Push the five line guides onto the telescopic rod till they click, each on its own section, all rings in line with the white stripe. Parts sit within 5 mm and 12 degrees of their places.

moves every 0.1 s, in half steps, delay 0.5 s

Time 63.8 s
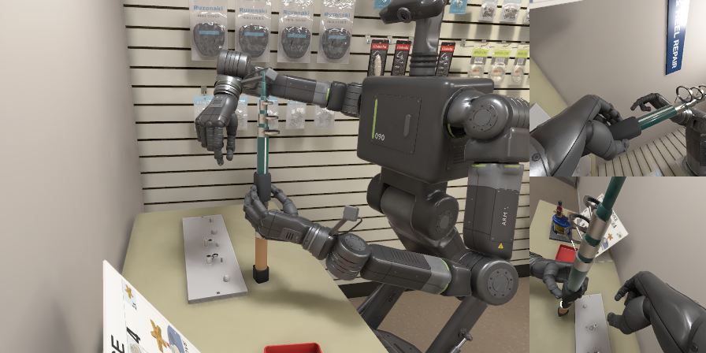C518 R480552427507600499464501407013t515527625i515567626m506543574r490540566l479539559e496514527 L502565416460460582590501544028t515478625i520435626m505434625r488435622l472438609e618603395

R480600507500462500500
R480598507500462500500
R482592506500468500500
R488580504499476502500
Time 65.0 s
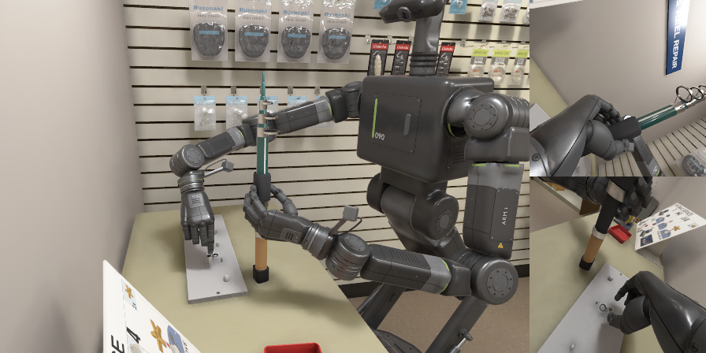C518 R469608431509600503529500404013t515527625i515567626m506543574r490540566l479539559e499548512 L501565416460460582590501544028t515478625i520435626m505434625r488435622l472438609e618603395

R502498501
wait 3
R501510503e500500500
R501524503t500504500i500497500e502506496 Lr500502500l499500500
R501528503t500506500i500495500
R502528501t500506500i500495500
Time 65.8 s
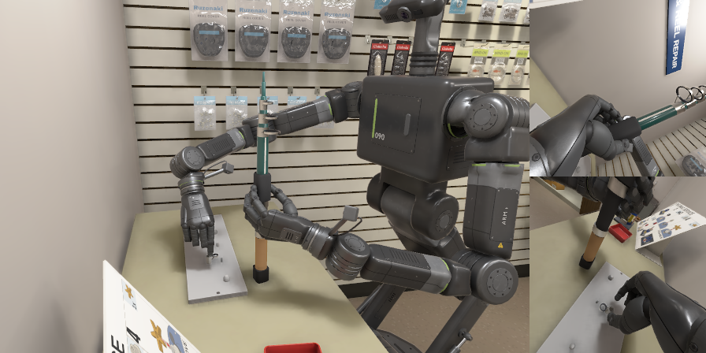C518 R469609431509600503529500404013t515527625i515567626m506543574r490540566l479539559e499548512 L501565416460460582590501544028t515478625i521435626m503435626r487435622l473439609e618603395

R502516501t500506500i500494500
Rt500506500i500494500
Rt500506500i501494500 Lr501503499l501501500
Rt500502499i500497499
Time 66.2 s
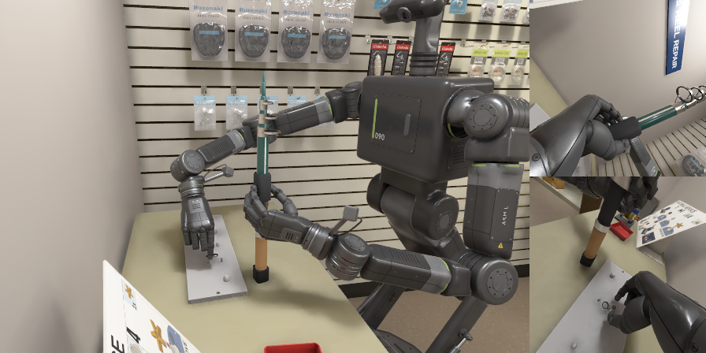C518 R469612431509600503529500404011t515528625i515566626m506543574r490540566l479539559e500549512 L501565416460460582590501544028t515478625i521435626m503435626r487435622l472438609e618603395

Rt501505498i501494498m500500499
Rt501509496i502490496m500500497r500500497l500500498
Rt501513496i502489496
Rm500500497r500500497l501500497
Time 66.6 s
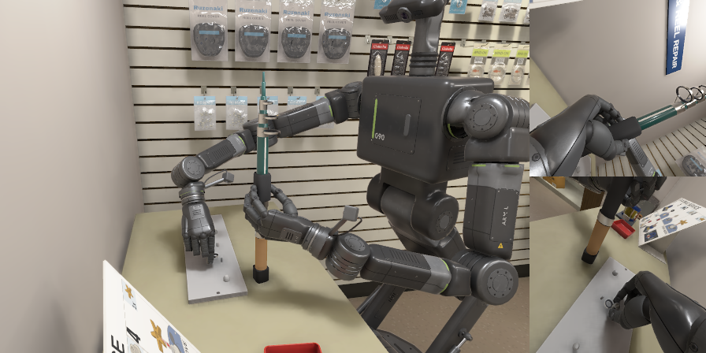C518 R469615431509600503529500404002t515535625i515560626m506543575r490540566l479539559e500551511 L501565416460460582590501544028t515478625i521435626m503435626r487436622l472438609e618603395

Rm500500497r500500497l501501497
Rm500500497r500500497
Rm500500497r500500497l500500498
Rm500500497r500500497l500500498 Lr500502500l499501500
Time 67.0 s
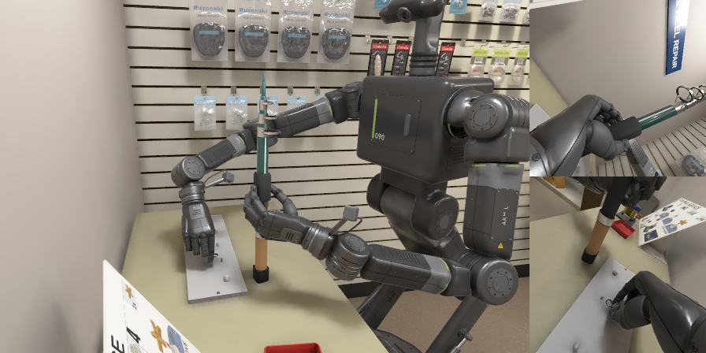C518 R469615431509600503529500404000t515536624i516558625m506544573r490540565l479539559e500551511 L501565416460460582590501544028t515478625i521435626m503435626r488436622l473439609e618603395

hold
Rm500500497r500501497l500501498
hold
Rt502511496m500500497l500501498 Lm501505498r500503499l500501500
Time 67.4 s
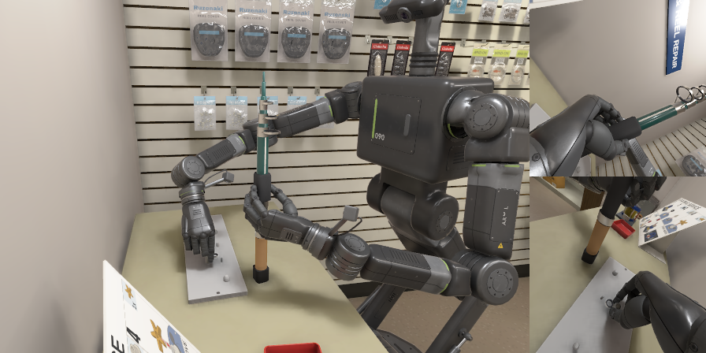C518 R469615431509600503529500404000t515537624i516558625m506544569r490540561l479540555e500551511 L501565416460460582590501544028t515478625i521435626m503435626r488436622l473439609e618603395

hold
Rm500501498r499501499l500501499
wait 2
R502484501m500500499r500502499
R501468498
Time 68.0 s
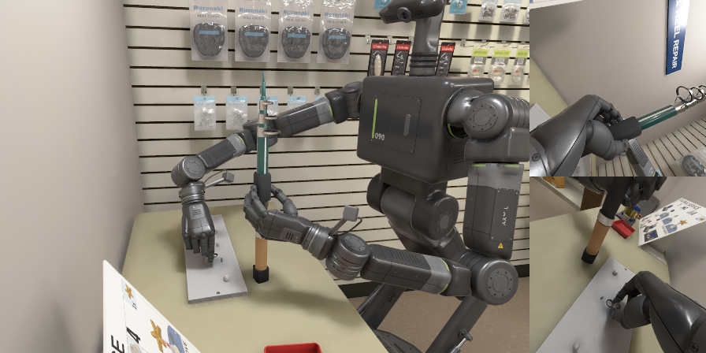C518 R469615431509600503529500404000t515537624i516558625m506544565r490541557l479541552e500551511 L501565416460460582590501544028t515478625i521435626m504435626r487436622l472439609e618603395

R495444491500504500500
R489424485500510500500
R481406473500518500500e488448493
R476400464498524499500
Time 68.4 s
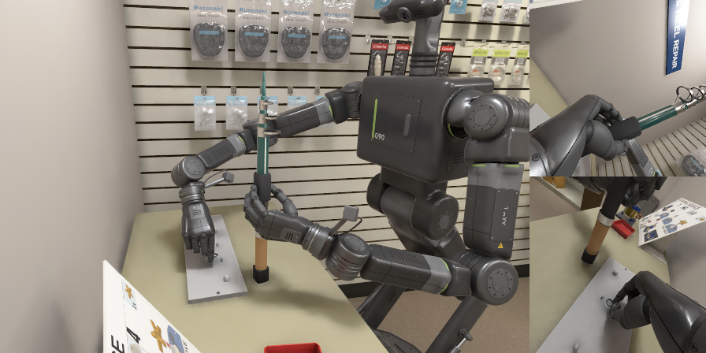C518 R469615431509600503529500404000t516537624i516558625m506545563r490542556l478542551e500551511 L501565416460460582590501544028t515478625i521436626m504435626r487436622l472439609e618603395

R475396460498526499500
R477392460499528502500
R481392462499528502500
R483390463497530501500e498436480
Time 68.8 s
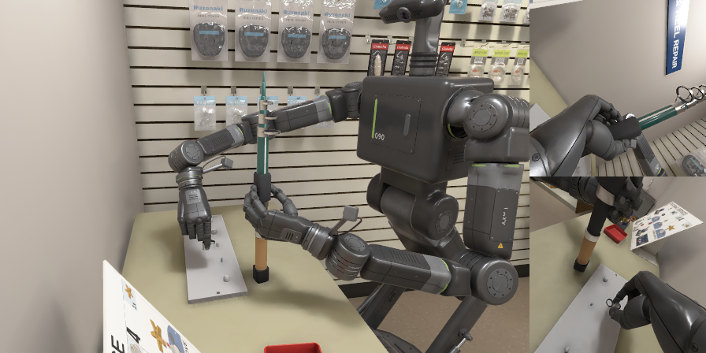C518 R467602429509600502525500403000t516537624i516558625m506545563r490543556l478542551e499546512 L501565416460460582590501544028t515478625i521436626m504435626r487436622l472439609e618603395

R486390466498532499500e501432481
R491390468499534502500
R499390471499536502500
R504386474499536502500
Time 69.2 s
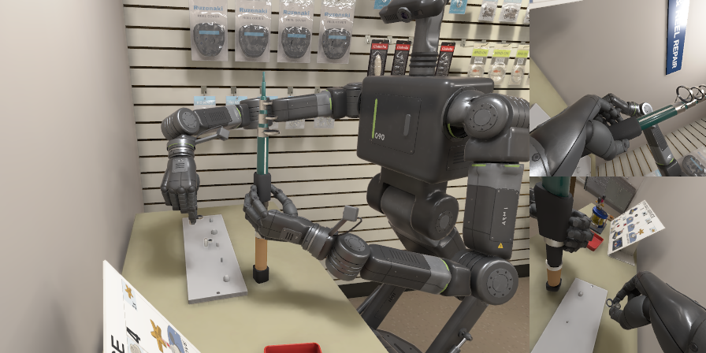C518 R461580420509600500505499400000t516537624i516558625m506545563r490543556l478542551e497535508 L501565416460460582590501544028t515478625i521436626m504435626r487436622l472439609e618603395

R512386477498538499500
R519390480498540499500e518424494
R528394485497540501500
R534400490499540502500
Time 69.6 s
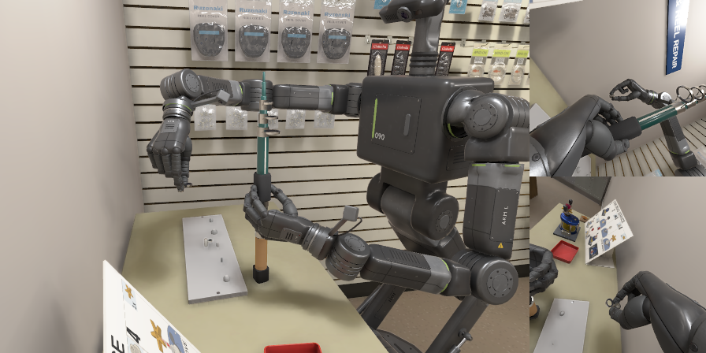C518 R458558413508600497481498402000t516537624i516558625m506545563r490543556l478542551e497521504 L501565416460460582590501544028t515478625i521436626m504435626r487436622l472439609e618603395

R542408498500540500500
R549410501498540499500
R558416506498540499500e532430507
R565422511498540499500e536428508
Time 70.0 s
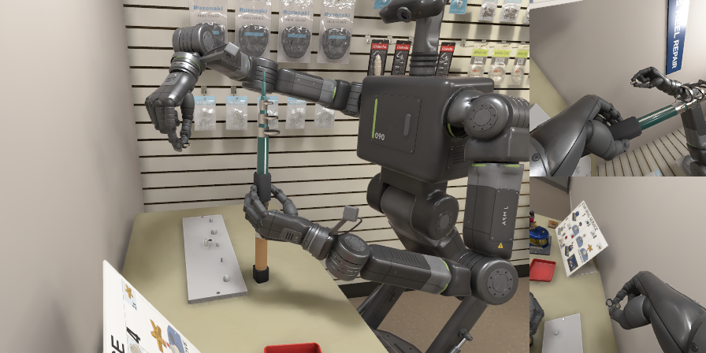C518 R461534408507600494455497411000t516537624i516558625m506545563r490543556l478542551e500506502 L501565416460460582590501544028t515478625i521436626m504435626r487436622l472439609e618603395

R572428519500540500500
R579434524500540500500
R588440527499540502500
R591446531497538501500
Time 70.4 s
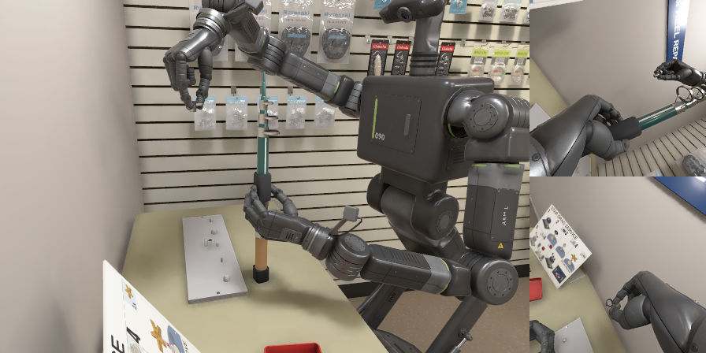C518 R470515407504600491431496428000t516537624i516558625m506545563r490543556l478542551e504492502 L501565416460460582590501544028t515478625i521436626m504435626r487436622l472439609e618603395

R585462530498532499500e542450509
R567482525501526498500e534462507
R539500516501516498500
R515508506
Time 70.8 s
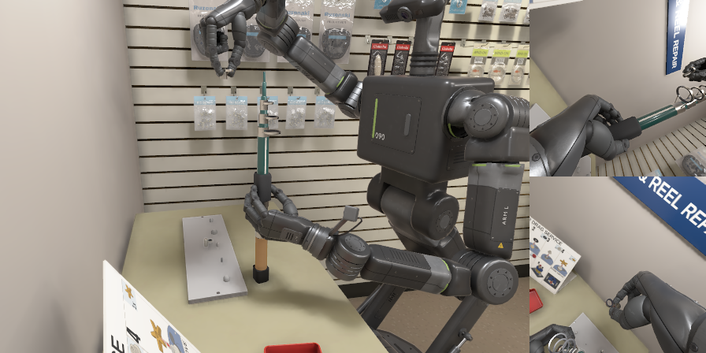C518 R485501411501599490413496451000t516537624i516558625m506545563r490543556l478542551e512477504 L502565416460460582590501544028t515478625i521436626m504435626r487436622l472439609e618603395

R501508503
hold
hold
hold
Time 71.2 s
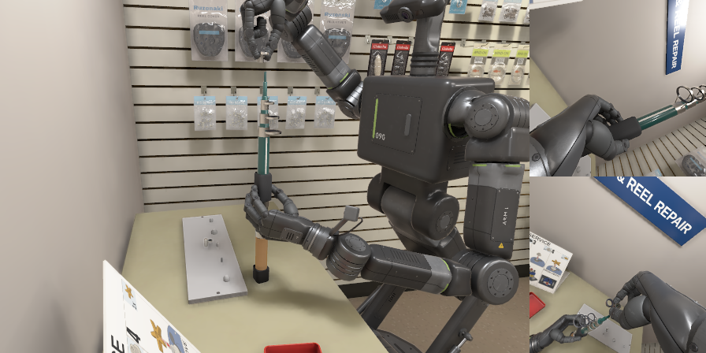C518 R501494416497599489404494471000t516537624i516558625m506545563r490543556l478542551e520467506 L502565416460460582590501544028t515478625i521436626m504435626r487436622l472439609e618603395

hold
R501504503500496500500
R500512504502494501500
R500514504
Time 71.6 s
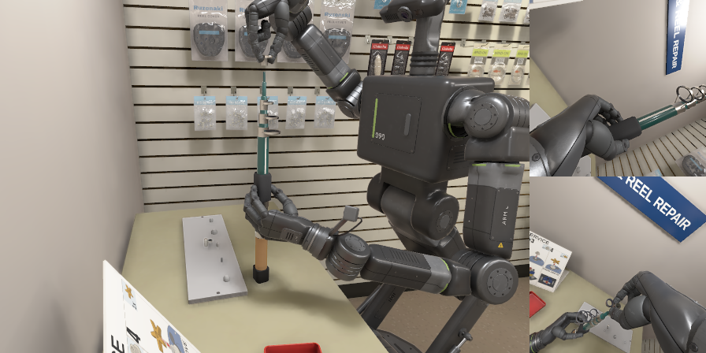C518 R502496417498599489404495472000t516537624i516558625m506545563r490543556l478542551e520467506 L502565416460460582590501544028t515478625i521436626m504435626r487436622l472439609e618603396

R501518503
R502526501500498500500
R500536500
R499536502
R499530502
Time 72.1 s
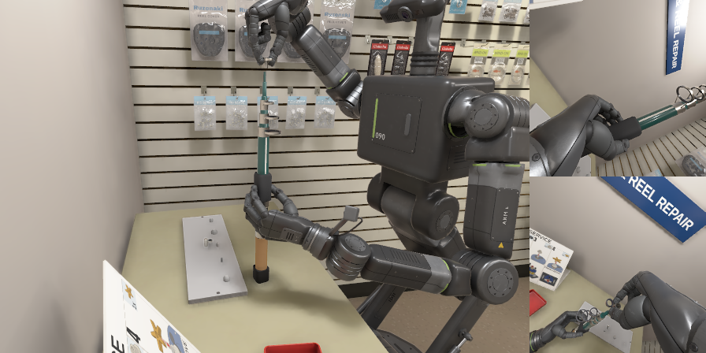C518 R502497417498599490405495470000t516537624i516558625m506545563r490543556l478542551e520467507 L502565416460460582590501544028t515478625i521436626m504435626r487436622l472439609e618603396

R499524502
R501520503
R501512503
hold
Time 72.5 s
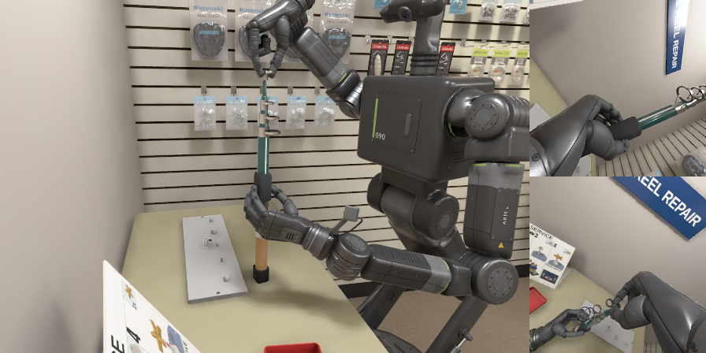C518 R502504417498599490405495469000t516537624i516558625m506545563r490543556l478542551e518469508 L502565416460460582590501544028t515478625i521436626m504435626r487436622l472439609e618603396

hold
hold
hold
R500500500500504500500e508494497
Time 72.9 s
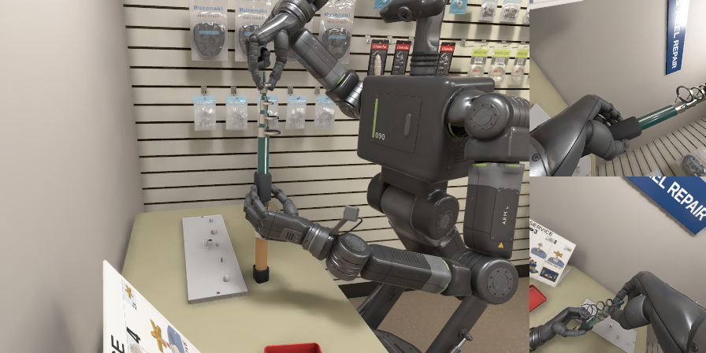C518 R502509417498599490405495469000t516537624i516558625m506545563r490543556l478542551e516471508 L502565416460460582590501544028t515478625i521436626m504435626r487436622l472439609e618603396

R500502500500506500500t501508498i501492497
R502502501500506500500t500503499i500497499
R502502501t500499500i500501500
Rt500499500i500501500
R499500502t500498500i500502500
Rt500498500i500502500
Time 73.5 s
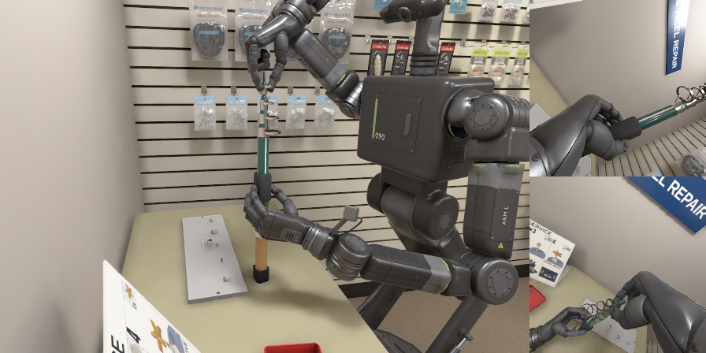C518 R502509417498599490405495470000t516537624i516558625m506545563r490543556l478542551e516471508 L502565416460460582590501544028t515478625i521436626m504435626r487436622l472439609e618603395

Rt500494500i499506500m500500502r500499501l500499501
R500496500t500493500r500499502l500500503
R500494500m500499507r500498506l501498505
R505484498501494498500i500502500m500499504r500499504l500499503
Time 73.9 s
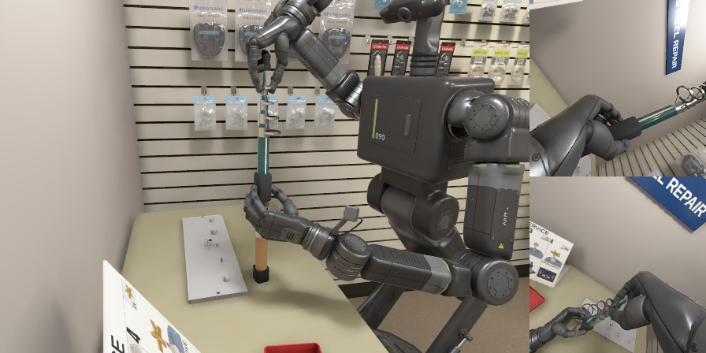C518 R502510417498599490404495472002t515535624i516560625m506545563r490543556l478542551e517471508 L502565416460460582590501544028t515478625i521436626m504435626r487436622l472439609e618603395

R509476495502490496500m500499507r500498506l501498505
R515476495504482495500m500500505r500499505
R519482497505476493500m500500505l501499503
R520492504504482495500l500500502
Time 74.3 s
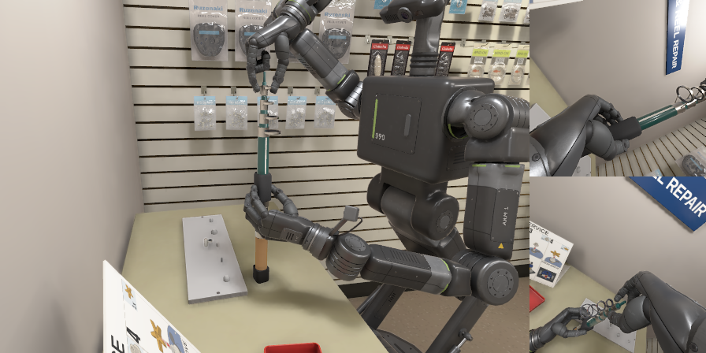C518 R502510417498599490404495472011t515529624i515566625m506545564r490542557l478541553e517471508 L502565416460460582590501544028t515478625i521436626m504435626r487436622l472439609e618603395

R519496508r500500501l500500501
R512498507m500500501 Lt498478494i499514495m500504498r501503499
hold
hold
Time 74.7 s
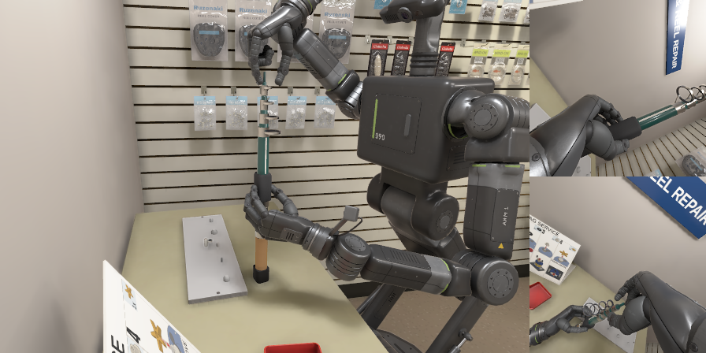C518 R505506416502600492407498463013t515527624i515567625m506543572r490540564l479539558e517470507 L502565416460460582590501544028t515478625i521436626m504435626r487436622l472439609e618603395

hold
hold
hold
hold
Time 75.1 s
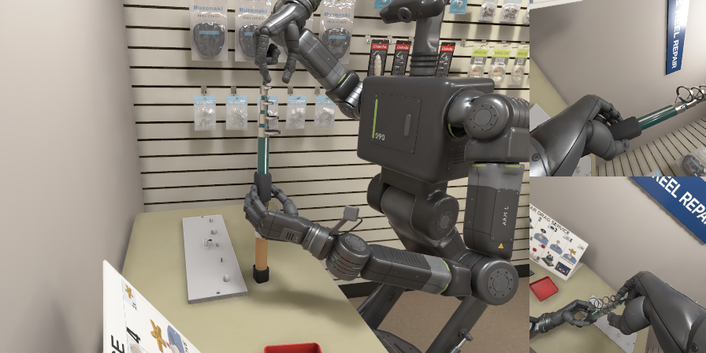C518 R508505417503600493409500458013t515527624i515567625m506543574r490540566l478539560e517471508 L502565416460460582590501544028t515478625i521436626m504435625r488436622l472439609e618603395

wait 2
R499504502
R498506504
R498506504
R499506502
R501506503
R501504503
hold
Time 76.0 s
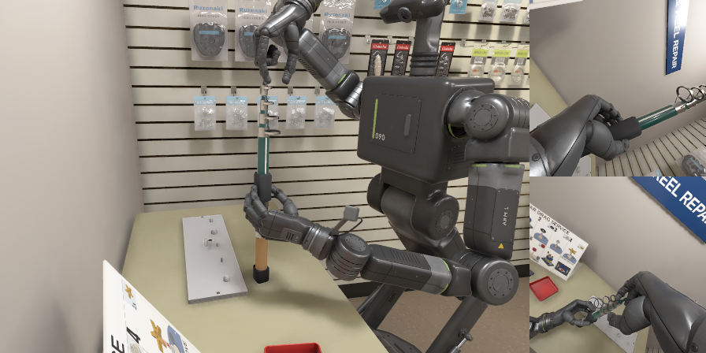C518 R508506417503600493409500458013t515527624i515567625m507543574r490540566l479539560e516471508 L502565416460460582590501544028t515478625i521436626m504435625r488436622l472439609e618603395

R500504500
hold
Ri499501500
hold
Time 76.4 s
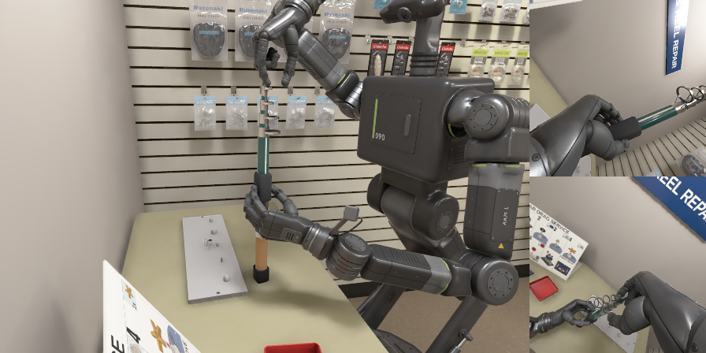C518 R508507417503600493409500458013t515527624i515567625m507543574r490540566l479539560e516471509 L502565416460460582590501544028t515478625i521436626m504435625r488436622l472439609e618603395

hold
R500508500 Li500513496m500504499l501502499
R500514500
R500518500
R499522502i499502501
R499522502
Ri499504502
Ri499505502
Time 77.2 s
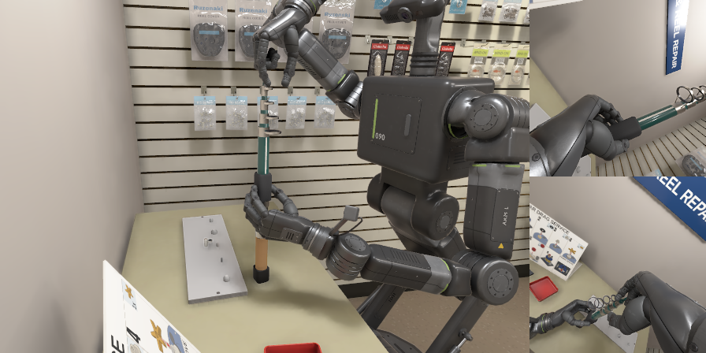C518 R508507417503600493409500458012t515527624i515566625m507543574r490540566l479539560e516472509 L502565416460460582590501544028t515478625i521436626m504435625r488436622l472439609e618603395

Ri499506502
hold
Ri499507502
hold
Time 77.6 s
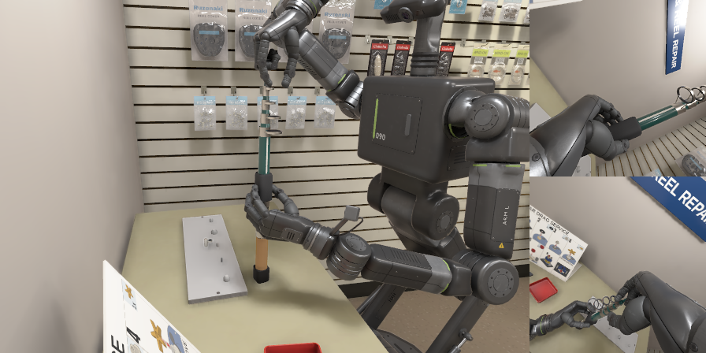C518 R508507417502600491409498458011t515527624i515564624m507543574r490540566l479539560e515472509 L502565416460460582590501544028t515478625i522436626m504435626r488436622l472439609e618603395

Ri499507502
Ri499507502 Lt499478494l499501500
R498516499e501498498
R498506499i499507501
R498484499
R497460501
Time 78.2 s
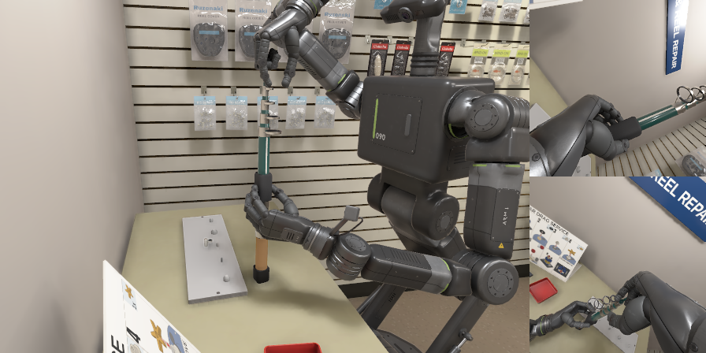C518 R508507417502600491409498458012t515527624i515565625m507543574r490540566l479539560e516472509 L502565416460460582590501544028t515478625i522436626m504435626r488436622l472439609e618603395

R499442508i500499499
R495440517i501495499
R486456535
R474480552500498500500t500501500i500495499
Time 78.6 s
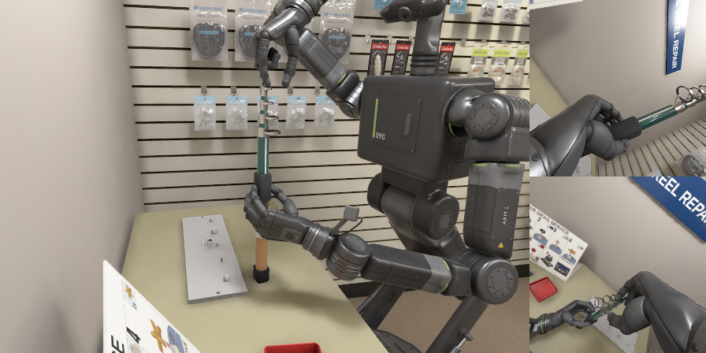C518 R508506417503600493409500458015t515527624i514571627m507543574r490540566l479539560e516471509 L502565416460460582590501544028t515478625i522435626m504435626r488436622l472439609e618603396

R466514555500490500500t500503499i500495499e479518561
R462546549500482500500t500501500i500498500e471532566
R463574537500474500500t500503500i500497500 Ll501502500
R463592528500468500500t500506499i501494499m500500498r500500498l500500498
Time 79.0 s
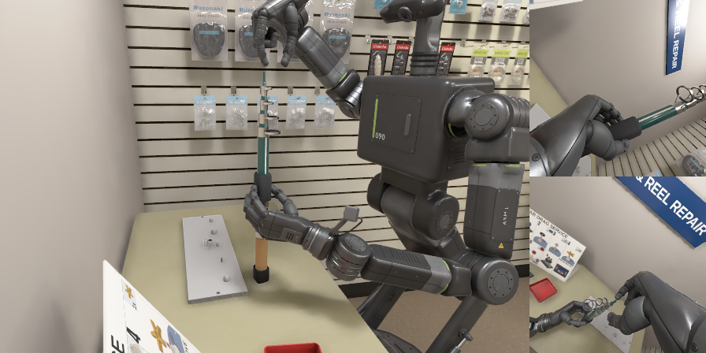C518 R507496419503600493409500458014t515527624i515569626m507543574r490540566l479539560e518468509 L502565416460460582590501544028t515478625i522435626m504435626r488436622l472439609e618603395

R465600522502466501500t500501500i500498500m499500500r500500501l501500500
R466600521501466503500t500498500i500502500r500500501
R466600521499466502500t500496501m500500501l500500501e472568547
R466598521500466500500e477568545
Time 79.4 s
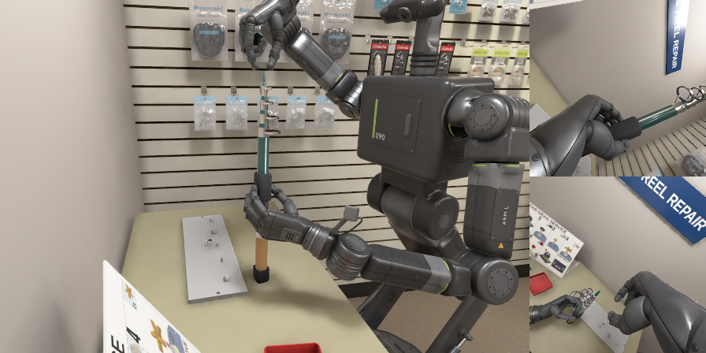C518 R500501430504600493413500450010t515529624i515565625m507543574r490540566l479539560e514472520 L502565416460460582590501544028t515478625i522435626m504435626r488436622l472439609e618603395

R466598521500466500500e480568537
R466600521500464500500e484570534
R466598521499466502500e488566530
R466598521499466502500
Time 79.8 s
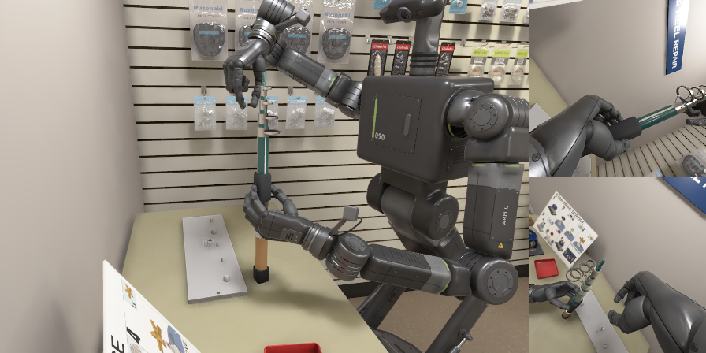C518 R491525435504600495431500428009t515530624i516564625m506543574r490540566l479539559e504490534 L501565416460460582590501544028t515478625i522435626m504435626r488436622l472440609e618603395

R466598521499466502500
R466600521502466501500
R466600521502464501500
R466600521499464502500e497558503
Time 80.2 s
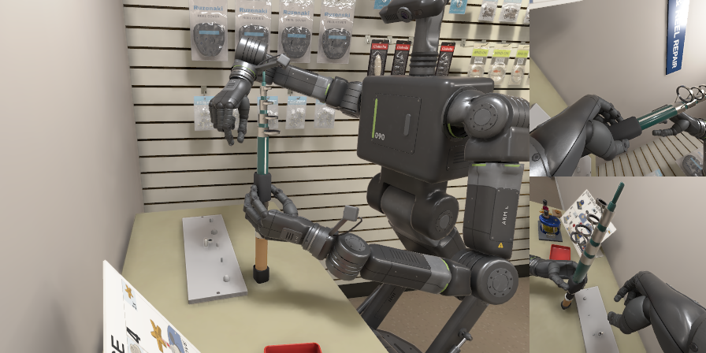C518 R485544439505600497449500414010t515528624i516565625m506543574r490540566l478539560e501501539 L501565416460460582590501544028t515478625i522435626m504435626r488436622l472440609e618603395

R466598521499466502500
R468598521501466503500
R468598519501464503500
R468598519499466502500
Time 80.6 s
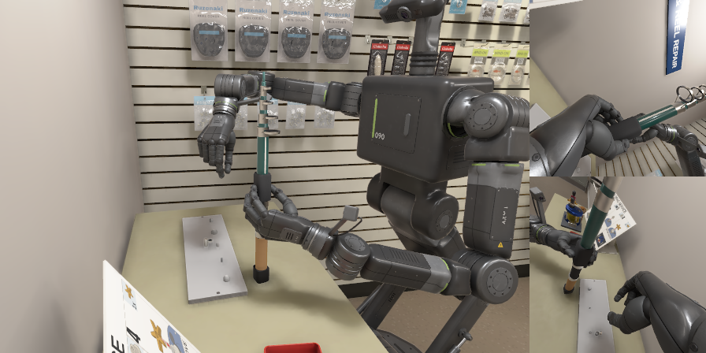C518 R477565444506600498472500404010t515528624i516565625m506543574r490540566l478539560e499515543 L501565416460460582590501544028t515478625i522435626m504435626r488436622l472440609e618603396

R474590515499472502500e501552472
R479580513501478503500e501540472
R489554506501488503500
R497534501
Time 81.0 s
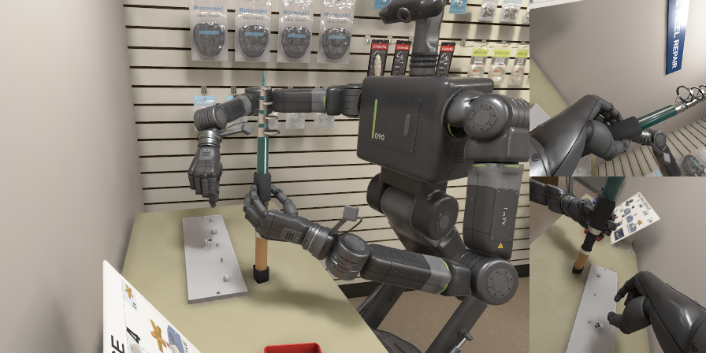C518 R470586448505600500497500400010t515528624i516565625m506543574r490540566l478539560e499528542 L501565416460460582590501544028t515478625i522435626m504435626r488436622l472440609e618603395

R500514500499498502500
hold
R503498499
hold
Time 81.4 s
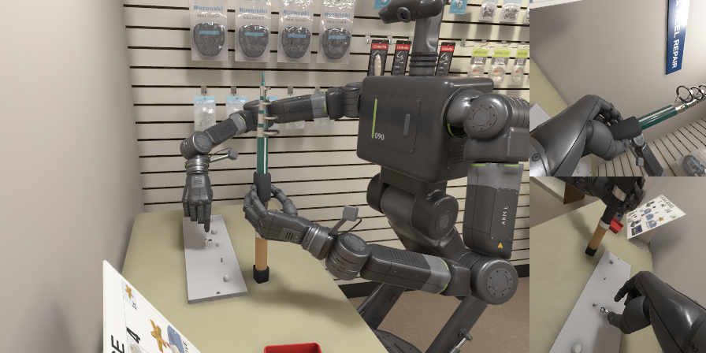C518 R464605452505600501516500401010t515528624i516565625m506543574r490540566l478539560e499539536 L501565416460460582590501544028t515478625i522435626m504435626r488436622l472440609e618603395

hold
hold
hold
hold
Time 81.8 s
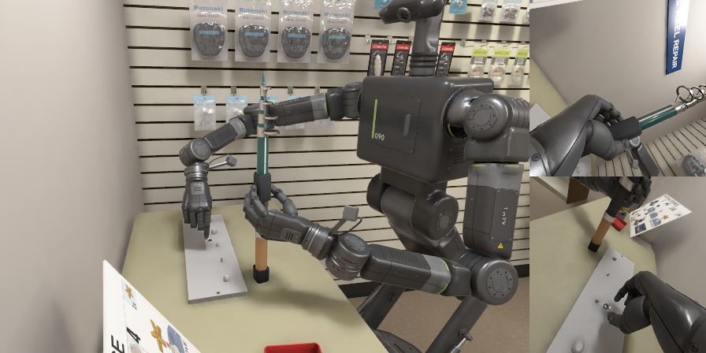C518 R464608452504600500517500401010t515528624i516565625m506543574r490540566l478539560e499542535 L501565416460460582590501544028t515478625i522435626m504435626r488436622l472440609e618603395

R503496499
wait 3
R500510500500510500500
R500522500500520500500t500504500i500499500
R501530503500516500500t500506500i500497500
R502528501
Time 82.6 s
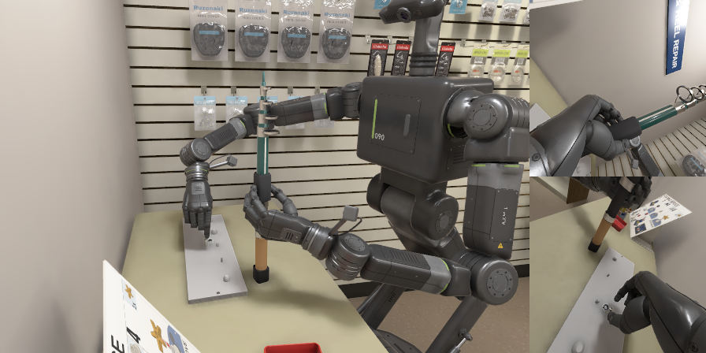C518 R464608451504600500517500401010t515528624i516565625m506543574r490540566l478539560e499542535 L501565416460460582590501544028t515478625i522435626m504435626r488436622l472440609e618603395

R502516501t500505500i500496500
R503504499t500504500i500496500 Lt500478495l499501499
Rt500504500i500496500
Rt500505500i501496500
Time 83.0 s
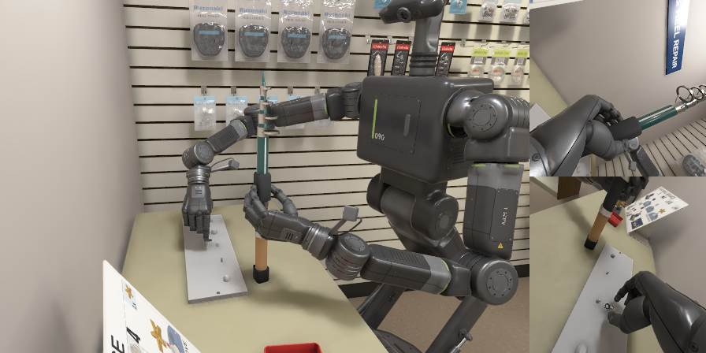C518 R464612452504600500508500400007t515531624i516564625m506543574r490540566l478539560e499544536 L501565416460460582590501544028t515478625i522435626m504435626r488436622l472440609e618603395

Rt500505500i501496500
Rt500503499i500498499r500500499
Rt500503498i500496498m500500498r500500497l501500498
Rt500506498i500493498m500500497
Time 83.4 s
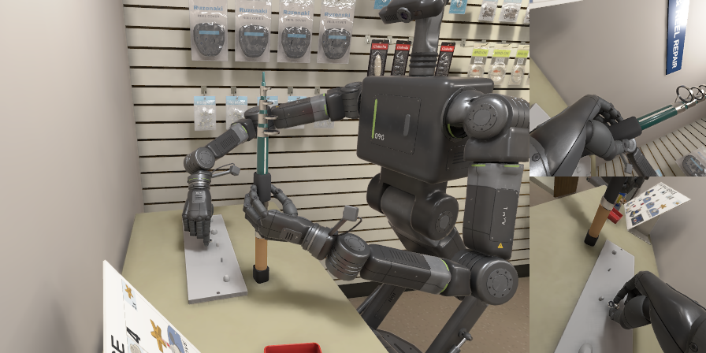C518 R464615452504600500507500400000t515536625i516560625m506543574r490540566l478539560e500545536 L501565416460460582590501544028t515478625i522435626m504435626r488436622l472440609e618603395

Rr500500497l501500497
Ri501494499m500500497r500500497
hold
Rt501506498m500500497r500501498l500501499
